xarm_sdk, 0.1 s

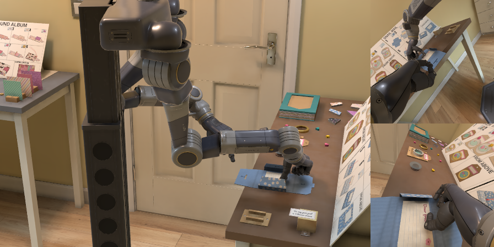R 473 20 2, -13 19 -97, 69 72 5, 24, tips 16 19 107, 17 74 107, 6 44 74, -10 40 66, -22 39 60. L 258 131 26, 17 -18 -97, -68 69 -24, 0, tips 33 -79 95, 29 -110 122, 5 -40 65, -10 -38 59, -22 -37 57. Base. Camera 100 -1560 857, 2 92 -38, 100 -2 -1
right.set_servo_cartesian([473.5, 20.0, 2.0, 177.1, -13.0, 136.6])
right.set_gripper_position(217)
right.move_thumb(16.2, 19.4, 106.6)
right.move_index(16.9, 74.1, 107.3)
right.move_middle(6.1, 43.7, 74.3)
right.move_ring(-9.8, 40.3, 65.9)
right.move_little(-21.6, 39.2, 59.5)
left.set_servo_cartesian([257.9, 130.8, 26.3, -166.1, -0.3, -135.5])
left.set_gripper_position(0)
left.move_thumb(33.0, -78.5, 94.7)
left.move_index(28.5, -110.0, 121.5)
left.move_middle(5.4, -39.8, 64.7)
left.move_ring(-10.0, -37.5, 58.6)
left.move_little(-22.1, -36.8, 56.7)
base.move(0.0, 0.0, 0.0)

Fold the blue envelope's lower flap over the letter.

right.set_servo_cartesian([472.6, 18.7, -5.3, 176.9, -13.1, 136.8])
right.set_gripper_position(221)
right.move_thumb(13.5, 18.9, 108.8)
right.move_index(16.9, 74.2, 107.4)
right.move_middle(6.1, 43.7, 74.4)
right.move_ring(-9.8, 40.3, 66.0)
right.move_little(-21.1, 39.1, 59.0)
left.set_servo_cartesian([258.7, 121.9, 12.1, -166.1, -0.3, -135.5])
left.set_gripper_position(5)
left.move_thumb(32.4, -78.1, 94.0)
left.move_index(28.6, -109.8, 121.6)
left.move_middle(5.4, -39.9, 63.8)
left.move_ring(-10.0, -37.6, 58.2)
left.move_little(-22.1, -36.8, 54.7)
